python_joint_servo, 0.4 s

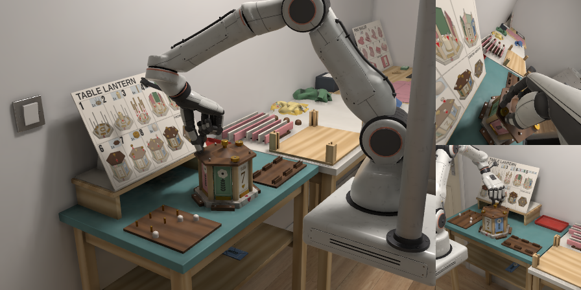R joints -18 28 90 -63 99 98, 609 47 169, -1 0 -100, -17 -98 0, 0, tips 6 53 177, 37 80 178, 10 63 98, -14 59 88, -31 58 79. Torso joints 530. Base. Camera -338 1160 720, 58 -73 -35, -79 -61 -3
arm.servo_j([-0.318, 0.492, 1.579, -1.093, 1.732, 1.711])
arm.gripper.move(0.000)
arm.move_thumb(0.006, 0.053, 0.177)
arm.move_index(0.037, 0.080, 0.178)
arm.move_middle(0.010, 0.063, 0.098)
arm.move_ring(-0.014, 0.059, 0.088)
arm.move_little(-0.031, 0.058, 0.079)
torso.move(0.530)
base.move(0.000, 0.000, 0.000)

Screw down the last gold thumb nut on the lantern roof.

arm.servo_j([-0.318, 0.491, 1.580, -1.092, 1.731, 1.712])
arm.move_thumb(0.020, 0.058, 0.174)
arm.move_index(0.029, 0.074, 0.175)
arm.move_ring(-0.014, 0.059, 0.087)
arm.move_little(-0.030, 0.058, 0.079)
